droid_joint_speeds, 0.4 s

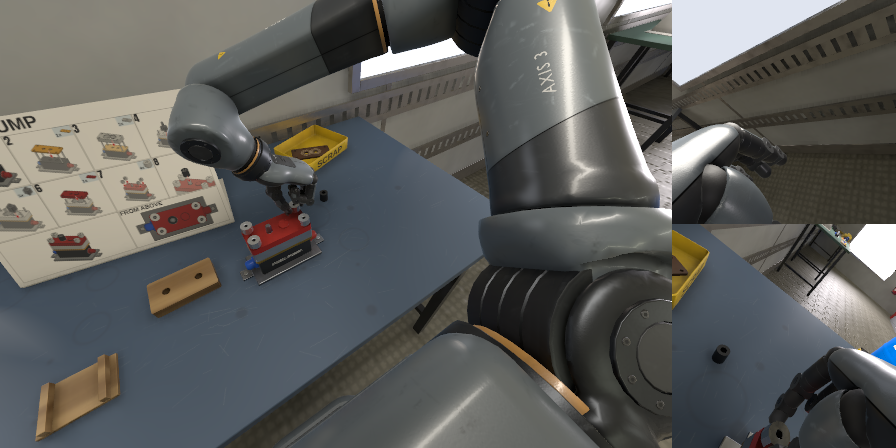R joints 122 56 -114 103 -77 99 -32, 469 -160 938, 0 1 -100, -1 -100 -1, 5, tips 15 31 123, 25 61 125, 6 45 64, -14 43 57. L joints -35 59 64 135 60 -101 45, 312 567 1010, 0 1 -100, -70 -71 -1, 96, tips 17 13 122, 29 -106 123, 6 -107 125, -18 -107 121. Torso joints 532. Base. Camera 117 -40 1285, 57 -35 -74, -52 -85 0

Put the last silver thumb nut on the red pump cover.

[-0.24, -0.14, -0.14, -0.67, 1.01, 0.22, 1.49, 1.00, 0.000, 0.000, 0.000, 0.000, 0.000, 0.000, 0.000, 0.000, 0.000, 0.000, 0.000, 0.000, 0.00, 0.00, 0.00, 0.00, 0.00, 0.00, 0.00, 0.00, 0.000, 0.000, 0.000, 0.000, 0.000, 0.000, 0.000, 0.000, 0.000, 0.000, 0.000, 0.000, -0.002, 0.000, 0.000, 0.000]
